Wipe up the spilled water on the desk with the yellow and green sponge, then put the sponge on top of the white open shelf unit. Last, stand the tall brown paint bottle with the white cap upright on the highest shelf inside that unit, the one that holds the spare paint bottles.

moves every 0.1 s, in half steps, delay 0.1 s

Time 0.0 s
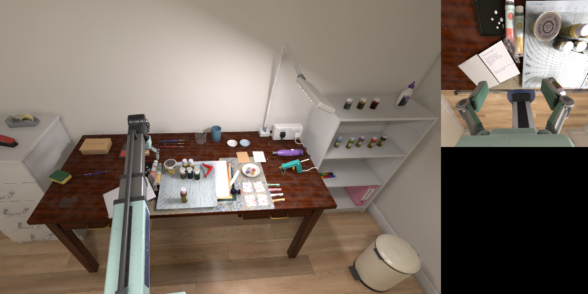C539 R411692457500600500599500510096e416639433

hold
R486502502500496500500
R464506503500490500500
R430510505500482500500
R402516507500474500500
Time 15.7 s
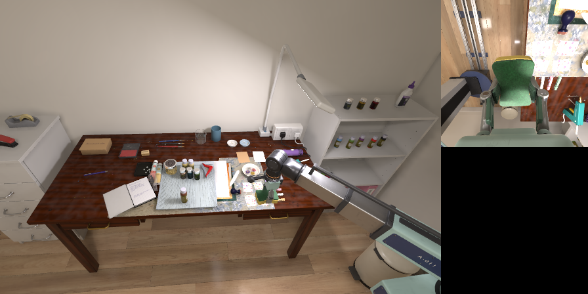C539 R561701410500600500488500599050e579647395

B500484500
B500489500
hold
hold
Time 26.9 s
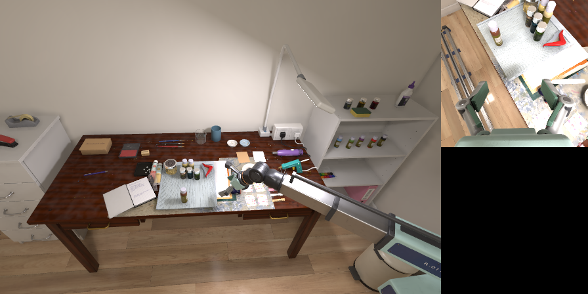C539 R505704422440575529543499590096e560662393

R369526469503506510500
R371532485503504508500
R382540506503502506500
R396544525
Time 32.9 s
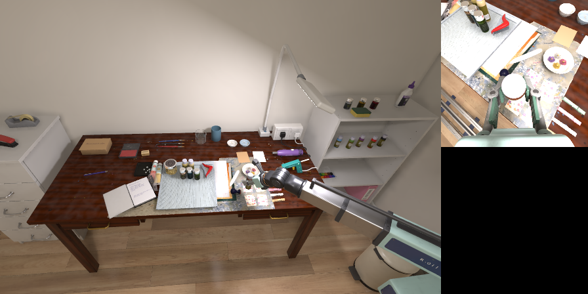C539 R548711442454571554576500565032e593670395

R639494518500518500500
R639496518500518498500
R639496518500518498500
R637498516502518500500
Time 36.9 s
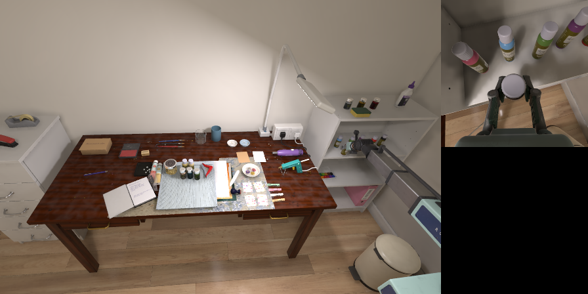C539 R721733536511571570599500484032e714688472

hold
hold
R502504518
R504510534
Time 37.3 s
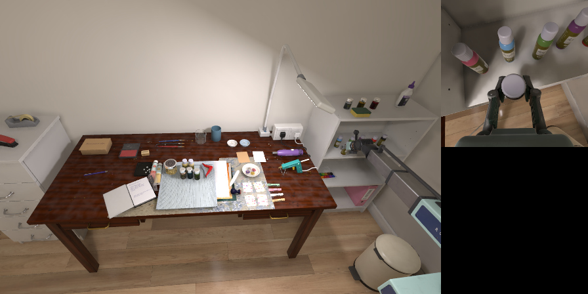C539 R722733536511571570599500484032e714688472

R508516549
R508518549
R507518537
R505520524
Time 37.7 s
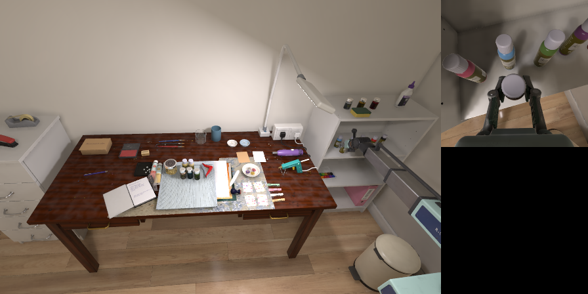C539 R723735544511571570599500484032e715690479

R501522510
R500522504
hold
R500506500
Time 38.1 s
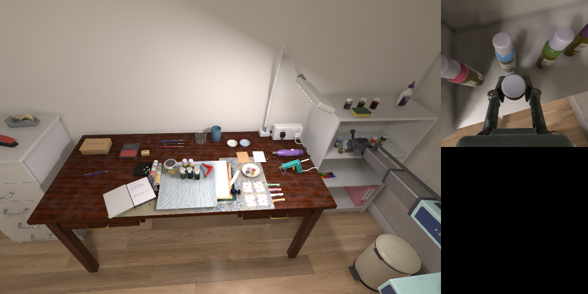C539 R723739546511571570599500484032e715694482

R500504500500500500500
hold
hold
R500504500500500500525
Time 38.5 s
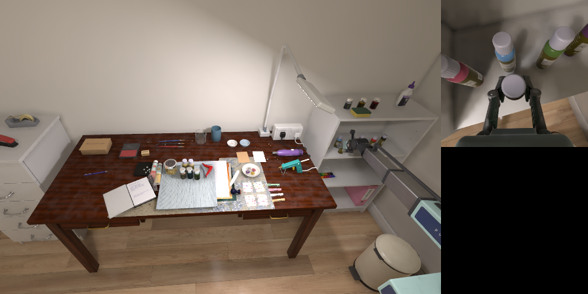C539 R723739546511570570599500484032e715695482

hold
hold
hold
R500498496
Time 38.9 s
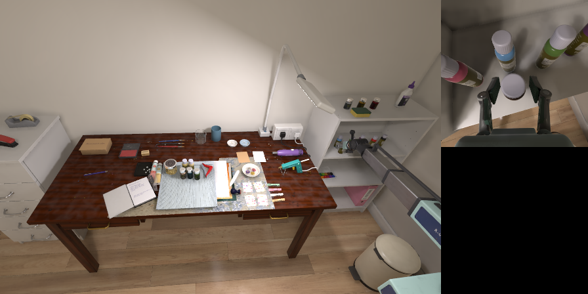C539 R723739546511570570599500484057e715695482

R497494478
R494490452500500500539
R489482427
R485478409
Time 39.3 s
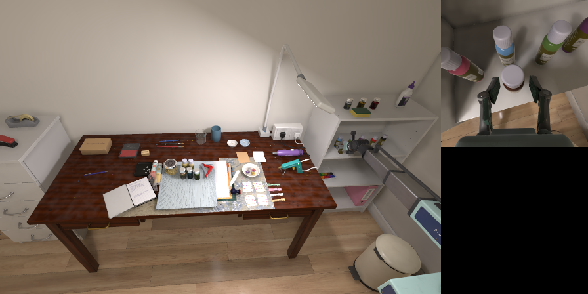C539 R722738540511570570599500484063e715694475

R483472393
R482466383
R481464379
R482464387
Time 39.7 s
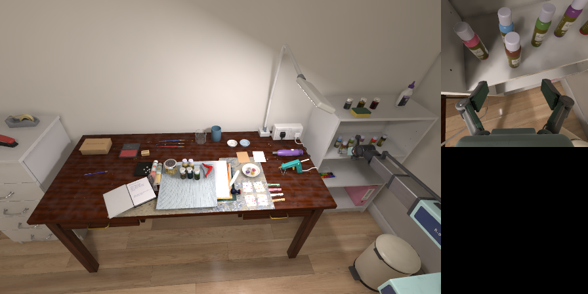C539 R719732521511570570599500484096e712688456

R485472407
R490480433
R495490462
R498496484
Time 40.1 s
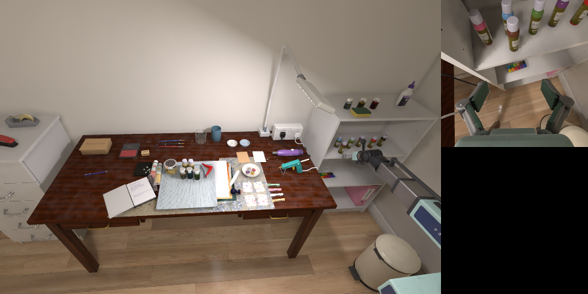C539 R717728507511570570599500484096e710684442

hold
hold
hold
hold
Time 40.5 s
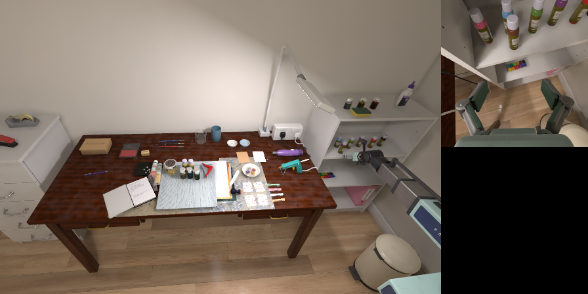C539 R717728507511570570599500484096e710684442

hold
hold
hold
hold
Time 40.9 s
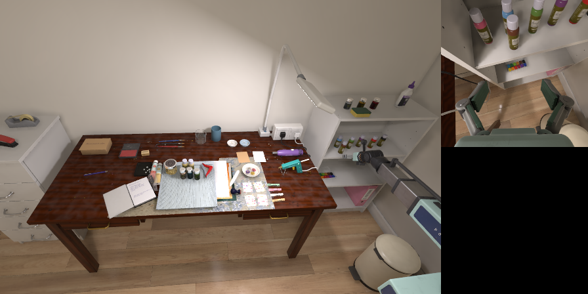C539 R717728507511570570599500484096e710684442

hold
hold
hold
hold
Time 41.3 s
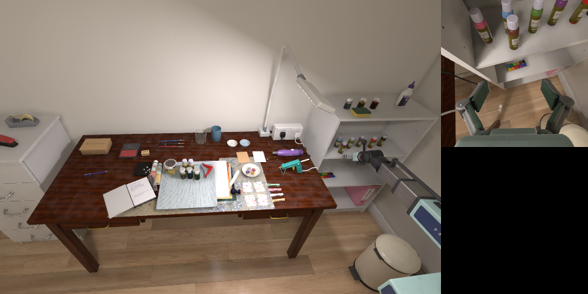C539 R717728507511570570599500484096e710684442

hold
hold
hold
hold
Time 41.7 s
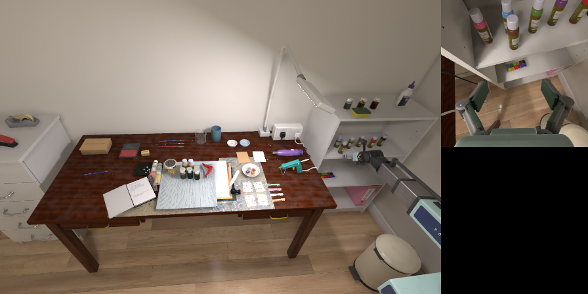C539 R717728507511570570599500484096e710684442

done
